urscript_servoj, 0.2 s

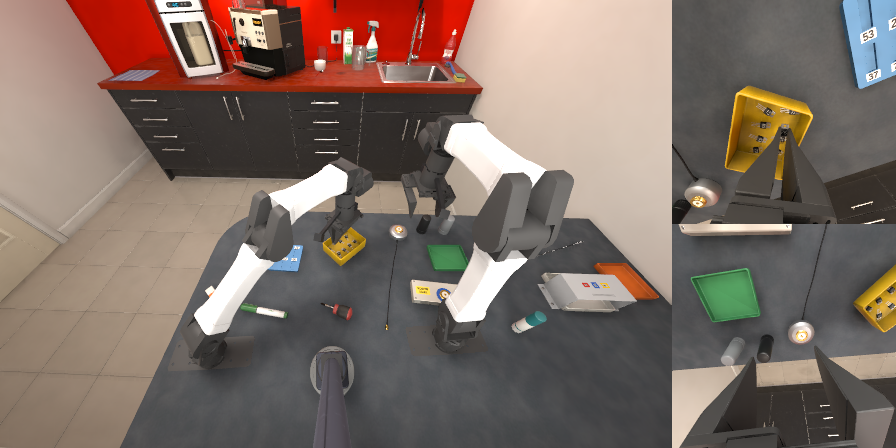R joints 2 11 83 80 91 2, 360 -289 982, 11 -1 -99, -1 100 -1, 75. L joints 47 56 38 86 90 3, 359 -24 870, -1 1 -100, 70 72 0, 9. Camera -82 -4 1462, 65 -4 -75, -5 -100 0
servoj([0.0415, 0.1870, 1.4444, 1.4014, 1.5887, 0.0276]) # right
rq_move(0) # right
servoj([0.8210, 0.9777, 0.6673, 1.5079, 1.5733, 0.0510]) # left
rq_move(225) # left

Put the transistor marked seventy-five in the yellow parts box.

servoj([0.8210, 0.9927, 0.7128, 1.4675, 1.5721, 0.0644]) # left
rq_move(237) # left
